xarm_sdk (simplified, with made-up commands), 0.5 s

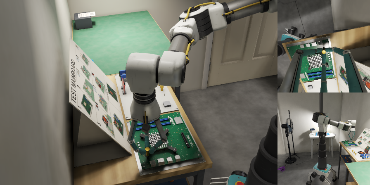R 422 301 57, 0 0 -100, 99 -12 0, 10, tips 0 -12 199, 10 6 199, -10 6 199. Camera 211 796 681, 33 -73 -60, -92 -38 -6
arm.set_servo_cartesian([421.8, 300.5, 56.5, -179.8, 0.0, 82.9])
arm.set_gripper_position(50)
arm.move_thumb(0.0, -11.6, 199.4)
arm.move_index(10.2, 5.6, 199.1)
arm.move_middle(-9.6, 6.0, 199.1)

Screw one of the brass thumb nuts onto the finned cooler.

arm.set_servo_cartesian([421.7, 300.1, 56.6, -179.9, 0.2, 23.4])
arm.set_gripper_position(0)
arm.move_thumb(0.0, 1.0, 194.9)
arm.move_index(-4.4, -2.7, 193.3)
arm.move_middle(4.3, -3.6, 193.1)
